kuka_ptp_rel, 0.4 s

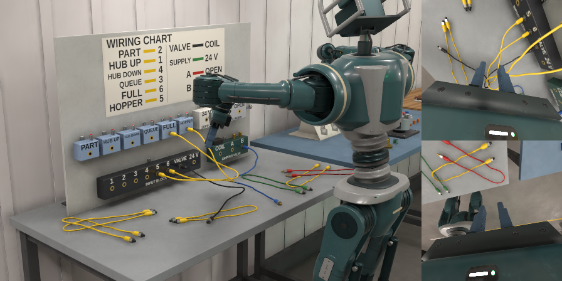R joints 110 75 -100 124 -68 104 -129, 300 -308 275, -26 0 -96, 1 -100 0, 27. L joints 96 51 -101 115 -107 90 -69, 459 248 205, 23 24 -94, 72 -69 0, 28. Torso joints 492. Base. Camera -848 1623 723, 66 -70 -26, -73 -68 -1

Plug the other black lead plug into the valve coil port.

L: PTP_REL {A1 -6.75, A2 11.86, A3 -3.81, A4 7.55, A5 -5.08, A6 4.50, A7 28.98}
